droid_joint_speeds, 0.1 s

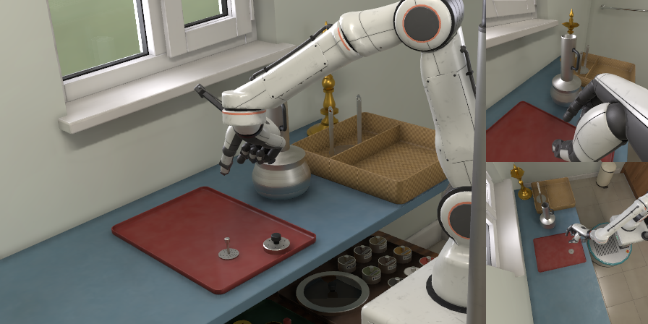R joints -22 8 115 -76 61 132, 656 69 218, 52 9 -85, 19 -98 1, 22, tips 21 36 177, 22 97 178, 9 62 106, -14 57 93, -31 55 85. Torso joints 468. Camera -629 1104 951, 70 -58 -41, -66 -75 -8

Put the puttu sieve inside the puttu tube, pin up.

[-0.31, 0.27, 0.20, -0.28, -0.04, 0.61, 0.83, 0.000, 0.000, 0.000, 0.000, 0.000, 0.000, 0.000, 0.000, 0.000, 0.000, 0.000, 0.000, 0.000, 0.000, 0.000, 0.000]
